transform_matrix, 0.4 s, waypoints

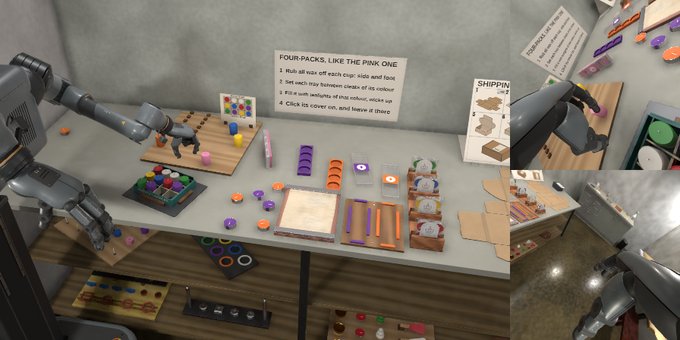R 494 -341 1317, 0 0 -100, 100 0 0, 96, tips 17 -13 122, 29 106 123, 6 107 125, -18 107 121. L 383 495 912, -6 14 -99, -74 -67 -5, 25, tips 17 -18 124, 26 -75 125, 6 -44 74, -13 -40 67. Base. Camera 935 -900 1883, -17 79 -58, 98 19 -3
right matrix: 0.001 1.000 0.000 0.494 1.000 -0.001 0.000 -0.341 0.000 0.000 -1.000 1.317; gripper: 0.096; thumb: 0.017 -0.013 0.122; index: 0.029 0.106 0.123; middle: 0.006 0.107 0.125; ring: -0.018 0.107 0.121
left matrix: 0.666 -0.744 -0.058 0.383 -0.733 -0.666 0.136 0.495 -0.141 -0.048 -0.989 0.912; gripper: 0.025; thumb: 0.017 -0.018 0.124; index: 0.026 -0.075 0.125; middle: 0.006 -0.044 0.074; ring: -0.013 -0.040 0.067
base: 0.000 0.000 0.000

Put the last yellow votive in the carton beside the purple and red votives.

right matrix: 0.001 1.000 0.000 0.494 1.000 -0.001 0.000 -0.340 0.000 0.000 -1.000 1.317
left matrix: 0.687 -0.726 0.026 0.464 -0.724 -0.681 0.111 0.618 -0.063 -0.095 -0.993 0.906; gripper: 0.026; middle: 0.006 -0.044 0.075
